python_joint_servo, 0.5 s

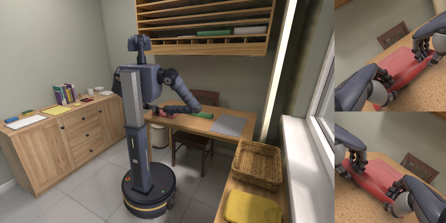R joints 22 35 -84 111 -33 -64 96, 396 -43 63, 32 18 -93, 94 10 34, 15, tips 15 30 124, 21 60 126, 4 60 125, -12 60 122, -27 62 109. L joints 40 46 -103 113 -33 -53 108, 404 89 63, 28 -23 -93, -91 25 -34, 16, tips 15 -30 124, 21 -62 125, 4 -60 125, -13 -62 121, -28 -62 109. Torso joints 763. Base. Camera -1065 -738 788, 83 40 -39, 42 -91 -3
right.servo_j([0.381, 0.613, -1.468, 1.940, -0.576, -1.113, 1.669])
right.gripper.move(0.015)
right.move_thumb(0.015, 0.030, 0.124)
right.move_index(0.021, 0.060, 0.126)
right.move_middle(0.004, 0.060, 0.125)
right.move_ring(-0.012, 0.060, 0.122)
right.move_little(-0.027, 0.062, 0.109)
left.servo_j([0.692, 0.798, -1.790, 1.965, -0.572, -0.929, 1.880])
left.gripper.move(0.016)
left.move_thumb(0.015, -0.030, 0.124)
left.move_index(0.021, -0.062, 0.125)
left.move_middle(0.004, -0.060, 0.125)
left.move_ring(-0.013, -0.062, 0.121)
left.move_little(-0.028, -0.062, 0.109)
torso.move(0.763)
base.move(0.000, 0.000, 0.000)

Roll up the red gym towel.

right.servo_j([0.535, 0.632, -1.415, 1.972, -0.014, -1.108, 1.502])
right.gripper.move(0.000)
right.move_thumb(0.015, 0.036, 0.125)
right.move_index(0.021, 0.048, 0.125)
right.move_middle(0.004, 0.050, 0.126)
right.move_ring(-0.012, 0.050, 0.122)
right.move_little(-0.027, 0.052, 0.109)
left.servo_j([0.933, 0.784, -1.847, 1.978, 0.046, -0.834, 1.675])
left.gripper.move(0.000)
left.move_thumb(0.015, -0.037, 0.124)
left.move_index(0.021, -0.052, 0.125)
left.move_middle(0.004, -0.050, 0.125)
left.move_ring(-0.013, -0.054, 0.121)
left.move_little(-0.028, -0.052, 0.109)
